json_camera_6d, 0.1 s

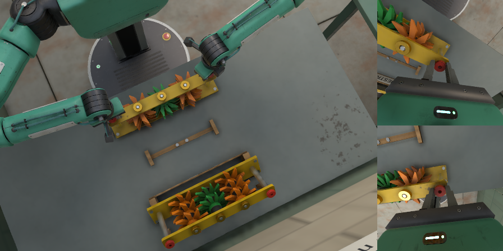R -260 -25 1228, 0 17 99, -90 44 -8, 28. L 72 -184 1257, -1 17 99, 72 -69 13, 28. Base. Camera 1367, 1 -17 -99
{"right": {"position": [-0.260, -0.025, 1.228], "rotation": [0.444, 0.883, -0.153, -0.896, 0.436, -0.079], "gripper": 0.028}, "left": {"position": [0.072, -0.184, 1.257], "rotation": [-0.697, -0.707, 0.117, 0.717, -0.686, 0.126], "gripper": 0.028}, "base": [0.000, 0.000, 0.000]}

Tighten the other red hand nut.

{"right": {"position": [-0.260, -0.024, 1.228], "rotation": [-0.081, 0.982, -0.169, -0.997, -0.081, 0.008], "gripper": 0.026}, "left": {"position": [0.072, -0.183, 1.257], "rotation": [-0.228, -0.960, 0.163, 0.974, -0.225, 0.041], "gripper": 0.026}, "base": [0.000, 0.000, 0.000]}
